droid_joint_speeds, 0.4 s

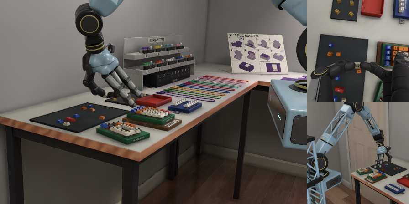R joints 20 39 16 103 -44 51 -143, 697 -189 71, -8 -37 -92, -98 21 0, 10, tips 0 -19 158, 30 112 167, 0 15 160, -30 117 164. Torso joints 454. Camera 286 900 340, 21 -95 -24, -97 -23 4

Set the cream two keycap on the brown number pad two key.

[-0.22, -0.14, 0.01, 0.32, 0.12, -0.01, 0.52, 1.00, 0.000, 0.000, 0.000, 0.000, 0.000, 0.000, 0.000, 0.000, 0.000, 0.000, -0.007, 0.003, 0.000]
